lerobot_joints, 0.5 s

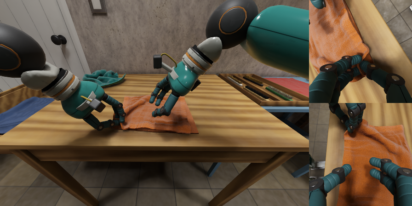R joints 52 36 -45 104 66 -72 58, 450 -5 873, 13 53 -84, 99 0 16, 32, tips 0 -25 145, 12 24 147, -12 24 147. L joints 37 48 -40 116 54 -70 19, 434 117 834, 30 -41 -86, -70 51 -49, 0, tips 0 8 146, 12 -5 147, -12 -3 147. Torso joints 485. Base. Head 0 34. Camera 197 0 1060, 82 0 -57, 0 -100 0
{"right_j1.pos": 51.7, "right_j2.pos": 36.0, "right_j3.pos": -44.5, "right_j4.pos": 103.5, "right_j5.pos": 66.5, "right_j6.pos": -72.3, "right_j7.pos": 58.4, "right_grip.pos": 26, "right_thumb_x.pos": 0.0, "right_thumb_y.pos": -25.0, "right_thumb_z.pos": 145.4, "right_index_x.pos": 11.5, "right_index_y.pos": 24.2, "right_index_z.pos": 146.5, "right_middle_x.pos": -11.5, "right_middle_y.pos": 24.4, "right_middle_z.pos": 146.5, "left_j1.pos": 36.9, "left_j2.pos": 48.1, "left_j3.pos": -39.8, "left_j4.pos": 116.3, "left_j5.pos": 54.1, "left_j6.pos": -70.1, "left_j7.pos": 19.3, "left_grip.pos": 0, "left_thumb_x.pos": 0.0, "left_thumb_y.pos": 8.2, "left_thumb_z.pos": 145.8, "left_index_x.pos": 11.5, "left_index_y.pos": -5.4, "left_index_z.pos": 147.0, "left_middle_x.pos": -11.5, "left_middle_y.pos": -2.7, "left_middle_z.pos": 147.2, "t1.pos": 485.1, "forward.pos": 0.0, "left.pos": 0.0, "turn_left.pos": 0.0, "pan.pos": 0.0, "tilt.pos": 34.4}

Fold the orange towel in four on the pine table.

{"right_j1.pos": 54.2, "right_j2.pos": 26.4, "right_j3.pos": -48.8, "right_j4.pos": 93.4, "right_j5.pos": 61.8, "right_j6.pos": -69.4, "right_j7.pos": 58.7, "right_grip.pos": 26, "right_thumb_x.pos": 0.0, "right_thumb_y.pos": -25.0, "right_thumb_z.pos": 145.5, "right_index_x.pos": 11.5, "right_index_y.pos": 23.9, "right_index_z.pos": 146.4, "right_middle_x.pos": -11.5, "right_middle_y.pos": 24.4, "right_middle_z.pos": 146.5, "left_j1.pos": 38.8, "left_j2.pos": 47.1, "left_j3.pos": -39.6, "left_j4.pos": 113.0, "left_j5.pos": 58.7, "left_j6.pos": -72.6, "left_j7.pos": 19.8, "left_grip.pos": 0, "left_thumb_x.pos": 0.0, "left_thumb_y.pos": -19.9, "left_thumb_z.pos": 128.6, "left_index_x.pos": 11.5, "left_index_y.pos": 16.1, "left_index_z.pos": 135.0, "left_middle_x.pos": -11.5, "left_middle_y.pos": 19.1, "left_middle_z.pos": 134.4, "t1.pos": 485.0, "forward.pos": 0.0, "left.pos": 0.0, "turn_left.pos": 0.0, "pan.pos": 0.0, "tilt.pos": 34.4}
